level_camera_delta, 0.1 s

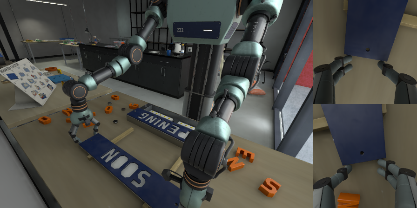R -315 451 518, 0 100 0, -71 0 -71, 59, tips 0 -39 146, 12 38 147, -12 37 146. L 99 450 209, 0 100 0, 48 0 88, 59, tips 0 39 146, 12 -37 146, -12 -37 147. Base. Camera 479, 1 46 89, 100 -3 0

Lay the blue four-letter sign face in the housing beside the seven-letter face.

R505500497500500500501t500500500i500500500m500500500 L496501503500500500501t500500500i500500500m500500500 B500500500
